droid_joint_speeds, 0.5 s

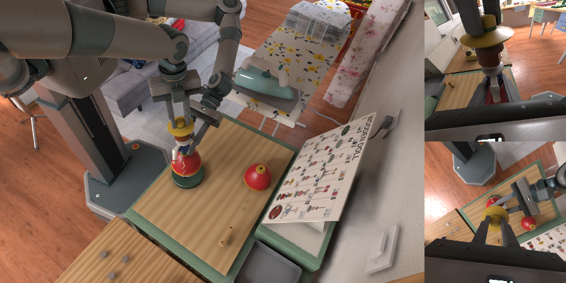R joints 134 22 -128 115 -57 60 119, 514 -99 1094, 0 0 -100, 76 65 0, 32. L joints 84 30 -106 106 132 -24 118, 515 -99 955, -15 -86 -49, -98 18 0, 38. Torso joints 723. Base. Camera 802 -530 1664, -24 56 -80, 92 40 1

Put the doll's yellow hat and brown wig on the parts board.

[0.03, 0.01, 0.03, -0.03, 0.05, 0.07, -0.03, 0.83, 0.00, 0.00, 0.00, 0.00, 0.00, 0.00, 0.00, 0.77, 0.000, 0.000, 0.000, 0.000]
